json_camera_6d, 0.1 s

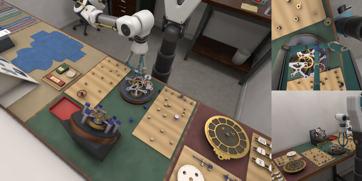R 6 -109 854, -7 61 79, 99 -5 13, 14, tips 0 -14 199, 13 7 199, -11 6 199. Camera 1547, 8 -61 -79
{"arm": {"position": [0.006, -0.109, 0.854], "rotation": [-0.118, -0.792, 0.599, 0.990, -0.049, 0.131], "gripper": 0.014, "thumb": [0.000, -0.014, 0.199], "index": [0.013, 0.007, 0.199], "middle": [-0.011, 0.006, 0.199]}}

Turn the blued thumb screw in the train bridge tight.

{"arm": {"position": [0.007, -0.110, 0.853], "rotation": [0.289, -0.744, 0.603, 0.954, 0.274, -0.120], "gripper": 0.001, "thumb": [0.000, -0.013, 0.199], "index": [0.010, 0.006, 0.198], "middle": [-0.009, 0.005, 0.198]}}
